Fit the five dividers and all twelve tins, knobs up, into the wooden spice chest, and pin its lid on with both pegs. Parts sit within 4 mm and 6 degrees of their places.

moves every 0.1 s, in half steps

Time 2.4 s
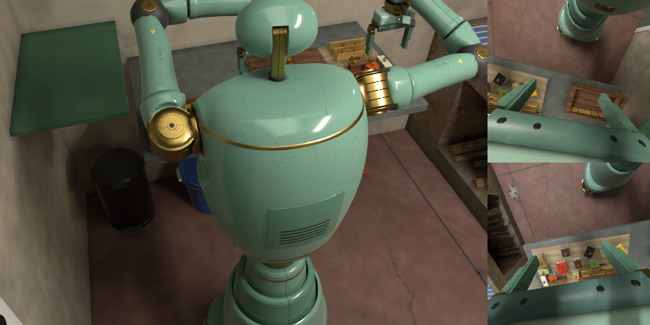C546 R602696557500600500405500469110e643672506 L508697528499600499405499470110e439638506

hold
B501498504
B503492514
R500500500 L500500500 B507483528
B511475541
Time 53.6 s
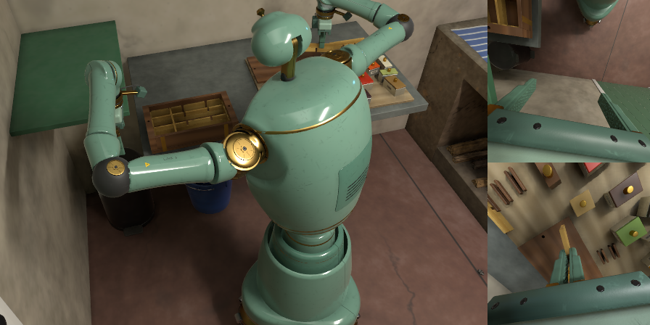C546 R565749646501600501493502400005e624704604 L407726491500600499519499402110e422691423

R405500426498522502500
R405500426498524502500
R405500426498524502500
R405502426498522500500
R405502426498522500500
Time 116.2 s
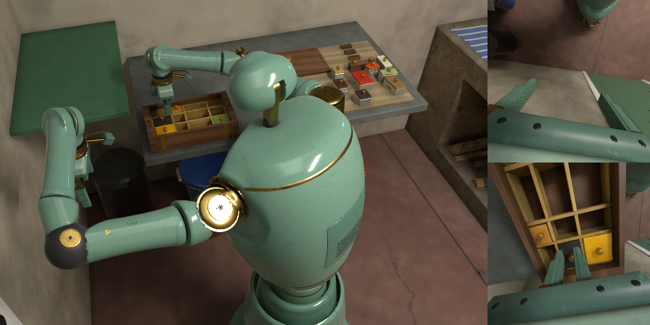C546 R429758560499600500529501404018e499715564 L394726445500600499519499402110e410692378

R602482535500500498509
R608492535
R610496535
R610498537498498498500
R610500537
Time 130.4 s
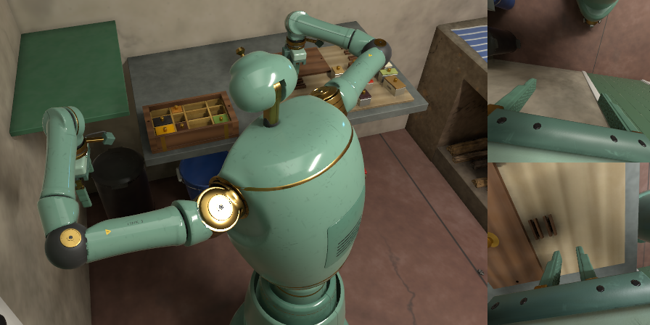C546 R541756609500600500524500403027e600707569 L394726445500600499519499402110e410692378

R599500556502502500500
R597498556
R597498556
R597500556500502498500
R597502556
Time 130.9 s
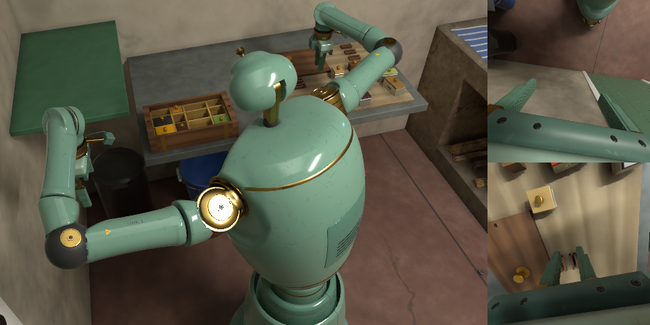C546 R566756624500600500523500403027e606702564 L394726445500600499519499402110e410692378

R595504554
R587506552502502500500
R573512545
R548518529
R525520516
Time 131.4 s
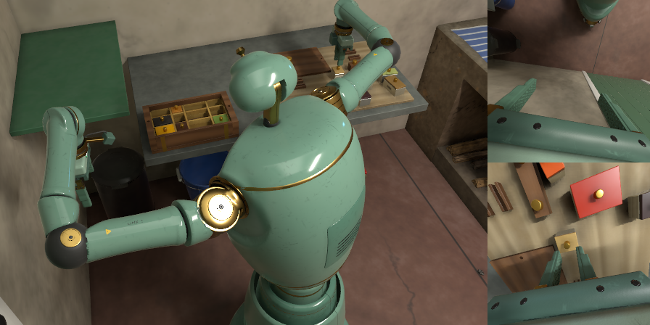C546 R584760635499600500522500402027e605704565 L394726445500600499519499402110e410692378

R510512507
hold
hold
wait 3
R498500498
hold
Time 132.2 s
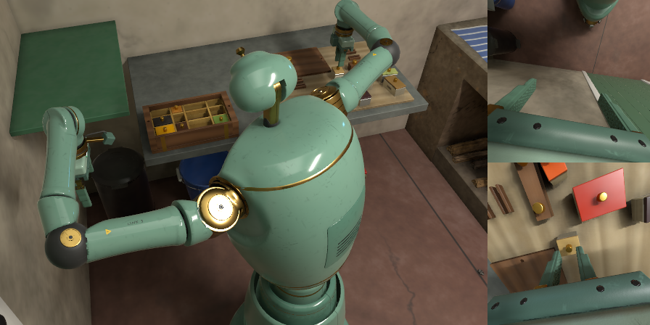C546 R585761635500600500522500402027e605704565 L394726445500600499519499402110e410692378

hold
hold
R500514500
R500528500
R500532500
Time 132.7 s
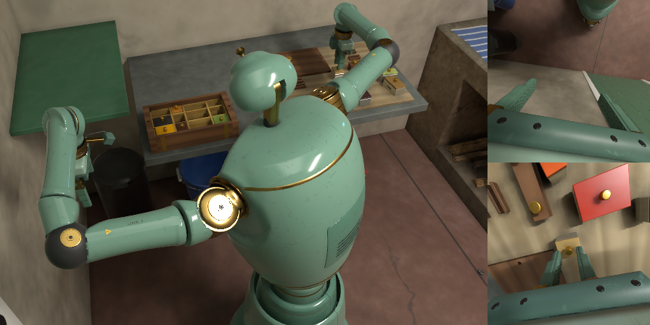C546 R584765635500600500522500402027e605704565 L394726445500600499519499402110e410692378

R502526500
R502514500
hold
hold
R500498498500500500473
hold
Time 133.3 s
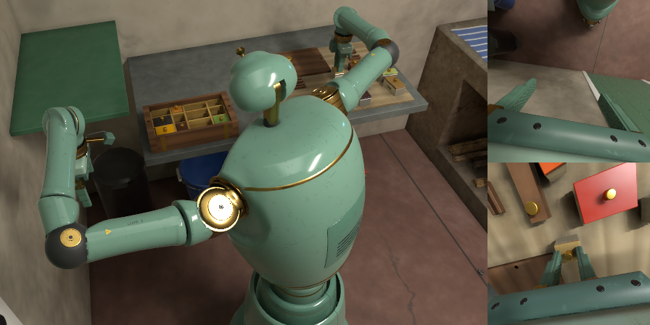C546 R585767635500600500522500402023e605705565 L394726445500600499519499402110e410692378

hold
hold
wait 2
R500480500
R500456500
R494428496
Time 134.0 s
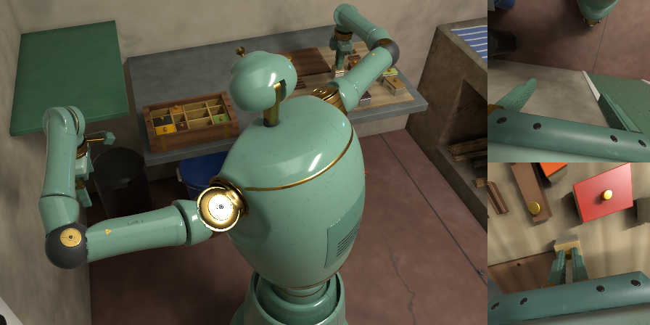C546 R585763635500600500522500402012e605704565 L394726446500600499519499402110e410692378

R483414489e500498502
R455422477
R426440465
R409464454
R399480450498498500500
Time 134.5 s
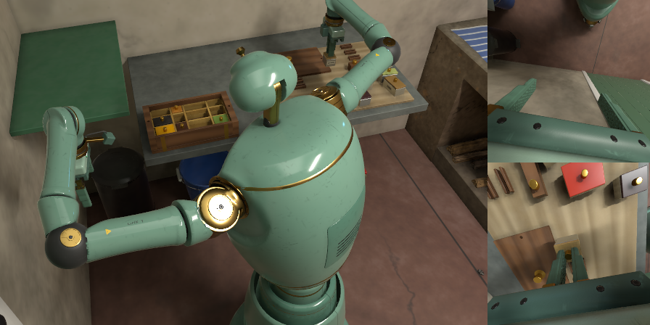C546 R571746629500600501522501402012e605703565 L394726445500600499519499402110e410692378

R397492449
R393498447
R393500447498498502500
R395502447
R395502449
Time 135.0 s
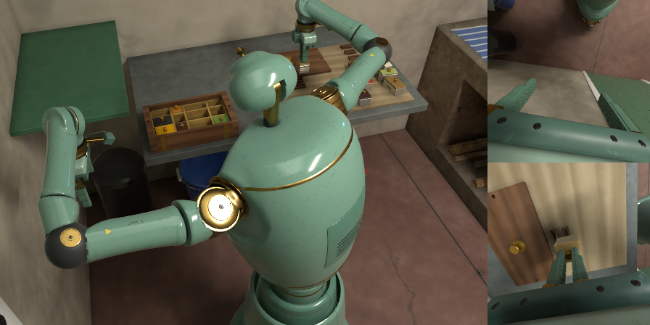C546 R544745615500600500523500403012e599706570 L394726445500600499519499402110e410692378

R395500449500498500500
R395500447e440534536
R397500449500498502500e434524534
R395498449498498502500
R397500449
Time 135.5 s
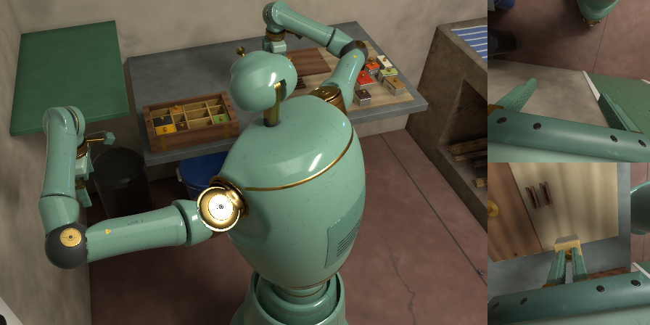C546 R517745602500600500525500403012e582714580 L394726445500600499519499402110e410691378

R397500447500498500500e416506527
R399498448e419496521
R397498447500498502500e417488517
R397498449
R397500449500498502500
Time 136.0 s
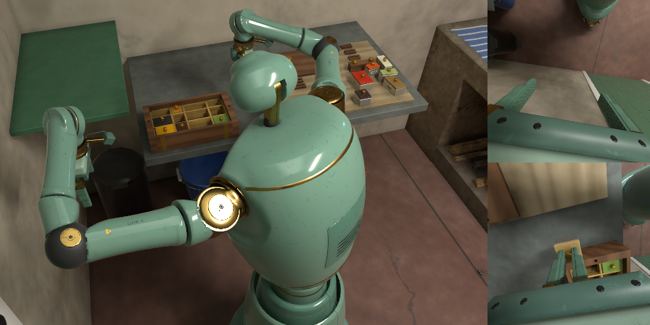C546 R491745589501600500526500403012e559713585 L394726445500600499519499402110e410691378

R397498449
R399498450500498502500
R397498449500498502500
R397500447500498502500
R395500447500498502500e396504471
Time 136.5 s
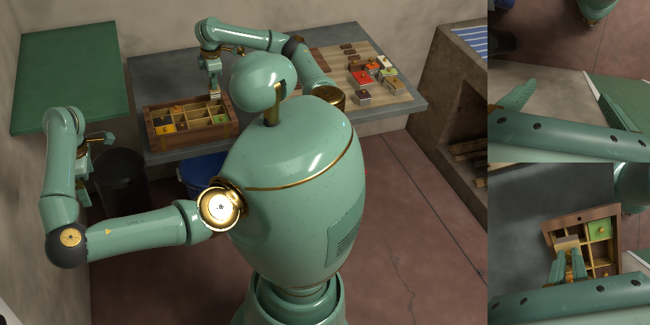C546 R464745576501600500528500404012e533711583 L394726445500600499519499402110e410691378

R399502450500498502500e398508463
R399506451e399506455
R407508454500498502500e413504452
R418512459e423510451
R446518474
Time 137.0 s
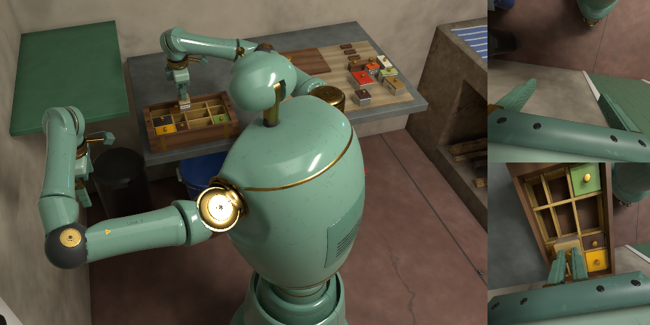C546 R439747563501600500529500404012e508712571 L394726445500600499519499402110e410691378

R473520486
R490516495
hold
hold
hold
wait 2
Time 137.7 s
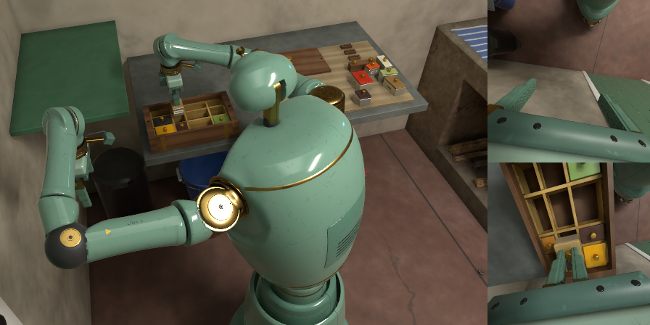C546 R435750562500600500529500404012e505715568 L394726445500600499519499402110e410691378

R504498500
hold
hold
hold
R500518500
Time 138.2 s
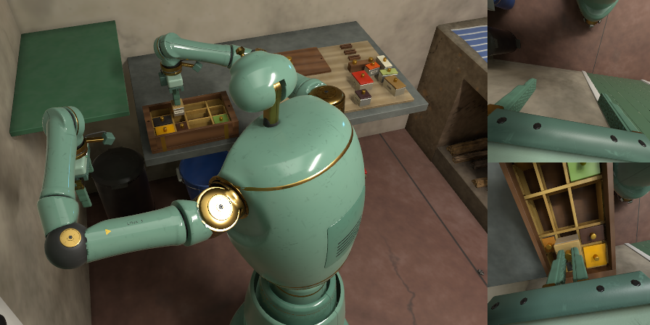C546 R435750562500600500529500404012e505715569 L394726445500600499519499402110e410691378

R500534502500502500500
R502538502
R502532500
R502528498
R502526500
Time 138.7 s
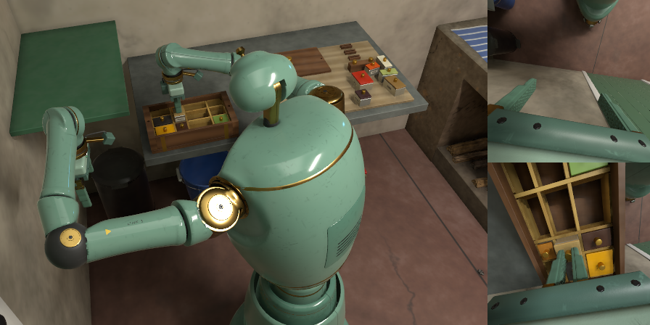C546 R435759562500600500528500404012e506721569 L394726445500600499519499402110e410691378

R500516500
hold
hold
hold
R502510500
R502520500
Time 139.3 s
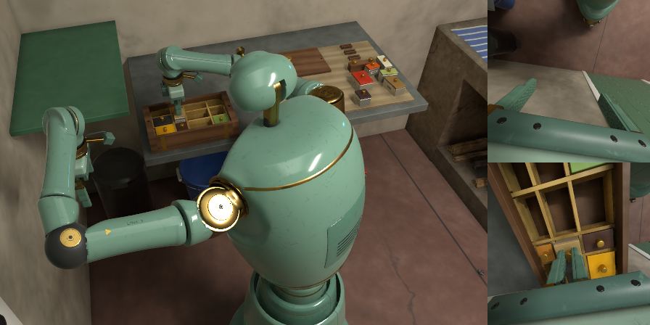C546 R435762562500600500529500404012e506723568 L394726445500600499519499402110e410691378

R502522500
R500518498
R500512498
R500504500500500500515
R502500500500500500506
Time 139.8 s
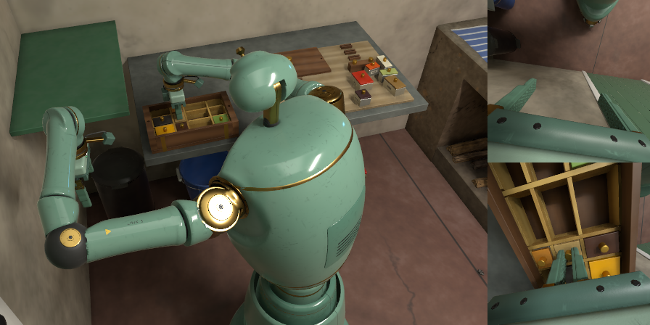C546 R435766562500600500528500404016e506725568 L394726445500600499519499402110e410691378

hold
hold
R500496500
R500480500
R506464500
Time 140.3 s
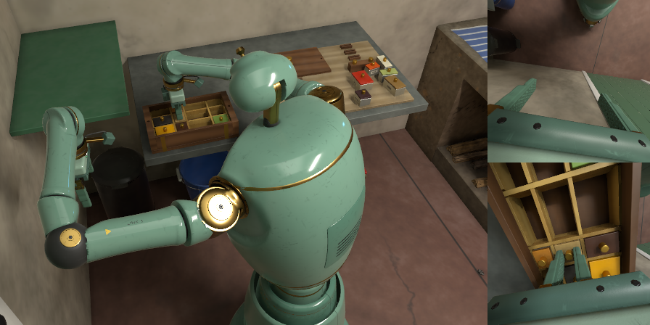C546 R435765562500600500528500404018e506725568 L394726445500600499519499402110e410691378

R534456506
R561460512
R589470518
R605482521500500500509e593496550
R611492521e601502545
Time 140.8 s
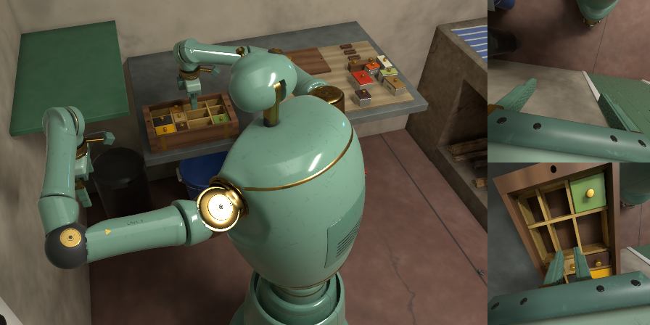C546 R452756566499600501528501404027e521720578 L394726445500600499519499402110e410692378

R613496521e604500535
R613498521
R615500521
R613502521498498498500
R613500521
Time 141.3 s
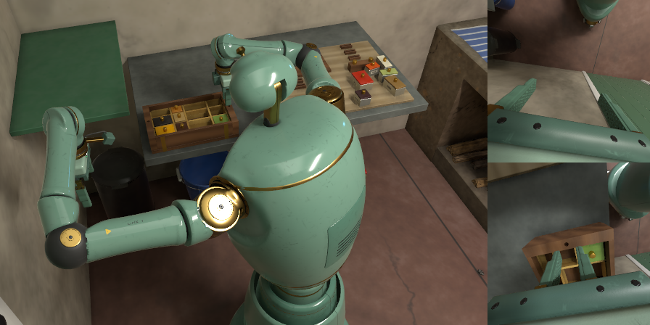C546 R480756571499600501529501404027e550720585 L394726445500600499519499402110e410691378

R613498521
R613498521
R615500523
R613500521
R613500521
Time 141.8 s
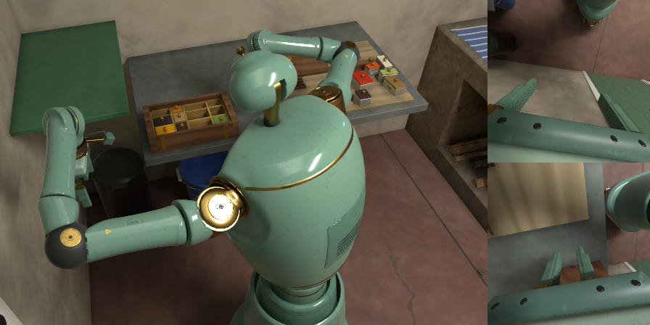C546 R509756577499600500529500404027e581715580 L394726445500600499519499402110e410691378

R613500521500498498500
R613498521
R613498521
R613498521
R613500523
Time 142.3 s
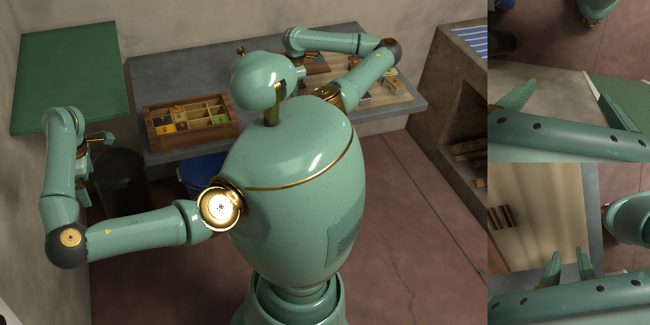C546 R538756583499600500530500405027e608702562 L394726445500600499519499402110e410691378

R611498523500500498500e561470420
R611498521e553484421
R611498519e547492423
R613500521e539496428
R613500521e530500438
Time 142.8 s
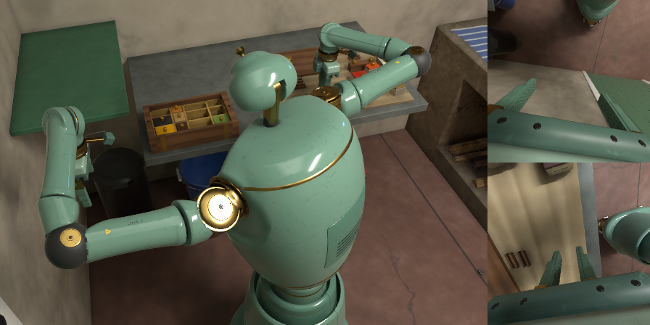C546 R567756589499600500530500405027e622697541 L394726445500600499519499402110e410692378

R613500521500498498500e526506444
R613500521e521512451
R609504521e514512463
R599508520e512516471
R587514518e507520482
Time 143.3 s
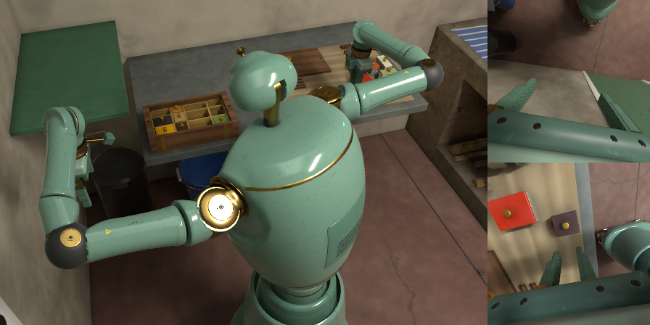C546 R595757594500600500531500405027e627700529 L394726445500600499519499402110e410692378

R557518512
R532520506
R512512503
hold
R500500500
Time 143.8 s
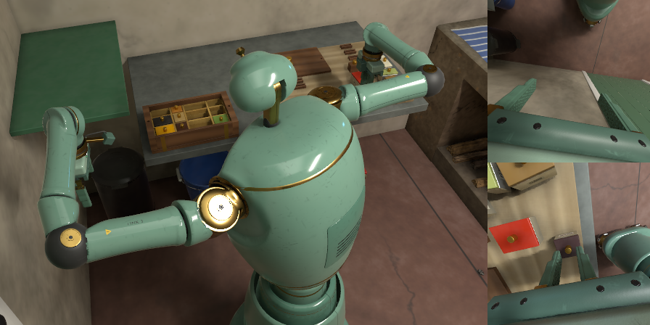C546 R604761596500600500531500405027e628703527 L394726445500600499519499402110e410692378

hold
hold
hold
R498514500
R496528500500502500500
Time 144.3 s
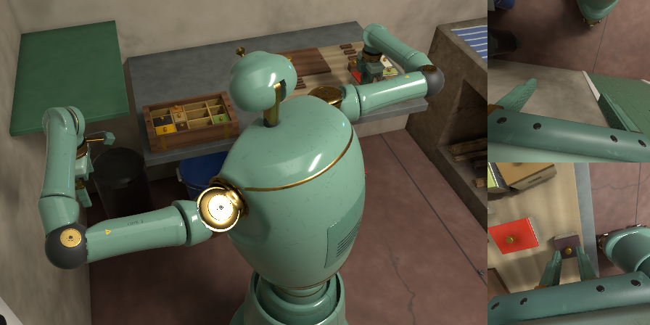C546 R603763596500600500531500405027e628703527 L394726445500600499519499402110e410692378

R498532500
R500526500
R500514500
hold
hold
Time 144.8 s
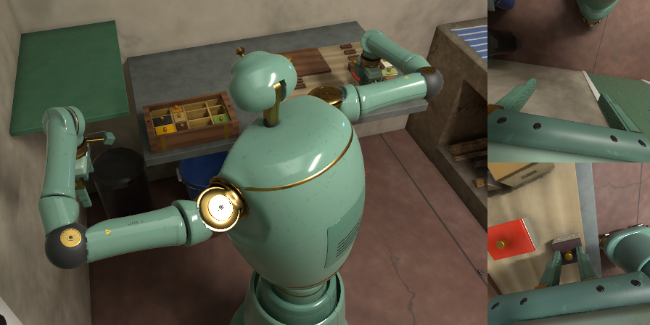C546 R603767596500600500530500405027e628705528 L394726445500600499519499402110e410692378

R500498500500500502473
hold
R500500498500500500500
hold
hold
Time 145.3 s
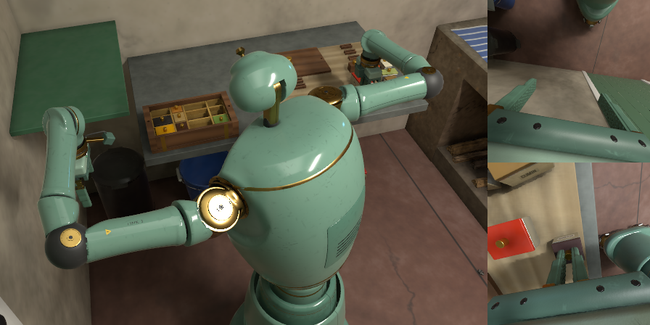C546 R603767596500600500530500405012e628705528 L394726445500600499519499402110e410692378

hold
R500478500e500496500
R500454500e500486500
R492426497e498468500
R478412495500498500500e494456504
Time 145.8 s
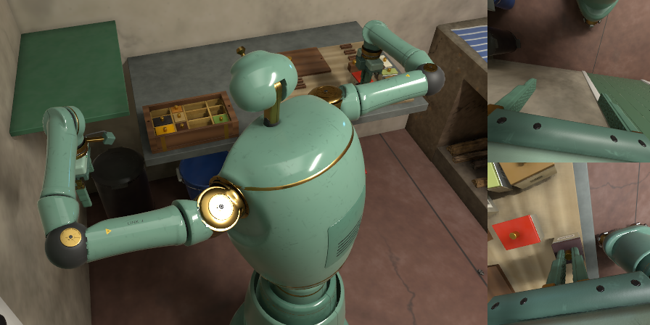C546 R602756596500600500530500405012e628702528 L394726445500600499519499402110e410691378

R444420490500490500500
R413440486500482500500
R393466481498470500500
R387484479498460502500e481494547
R383494481500456502500e478508557
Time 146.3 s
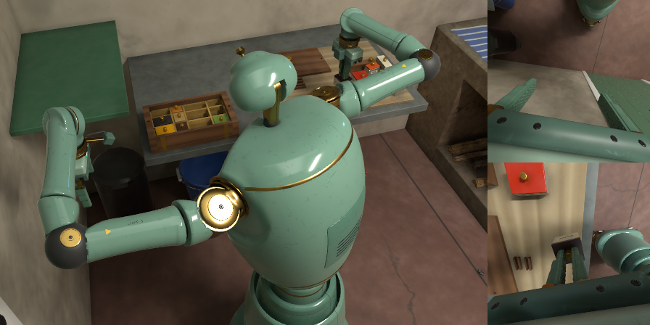C546 R578745591500600500552500414012e624694534 L394726445500600499519499402110e410691378

R381498480500456502500e472510566
R379500478500456500500e463510576
R379500478500456500500e455518583
R381500478500456502500
R383500479498456502500
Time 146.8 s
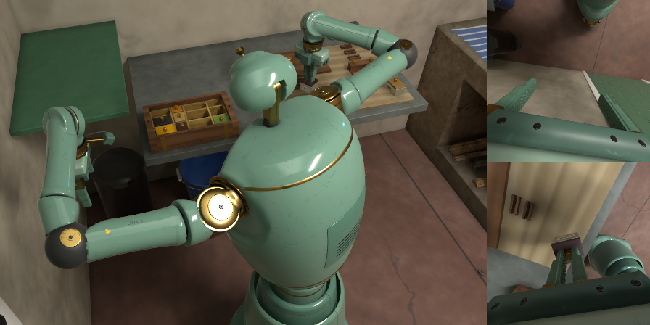C546 R547745586501600500581500441012e614698554 L394726445500600499519499402110e410691378

R381500478498456502500
R381500478500456502500
R381500478500456502500
R381498478500458502500
R383500479500458500500e372548562
